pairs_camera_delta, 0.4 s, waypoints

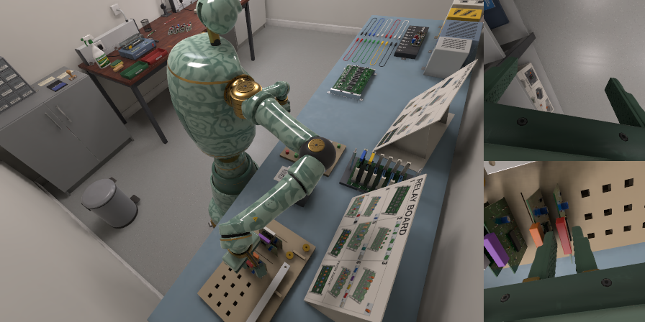R 15 308 745, 15 63 76, -63 65 -42, 21. L 243 -259 1457, 15 62 77, -42 -66 62, 110. Base. Camera 1697, -15 -62 -77

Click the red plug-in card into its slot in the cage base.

R: position x=+0 y=+3 z=+3 rotation rx=-0.1 ry=+0.1 rz=+0.0 | L: position x=+0 y=+0 z=+0 | base forward=+0 left=+0 turn_left=+0.0
